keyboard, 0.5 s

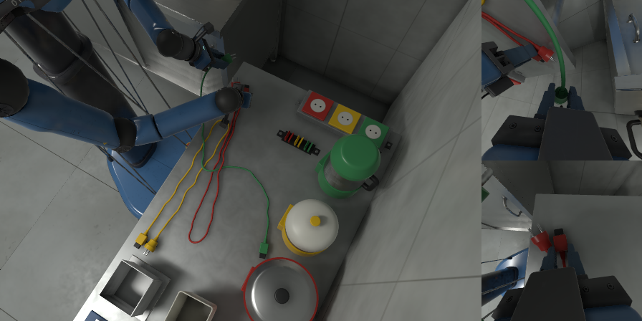R -34 1149 644, 18 83 53, 96 -3 -28, 24. L -101 1052 723, 60 76 24, -38 0 93, 27. Base. Camera 1174, -3 94 33, 100 4 0

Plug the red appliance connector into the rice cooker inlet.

R> d4 r36 s6 x14 L> x17
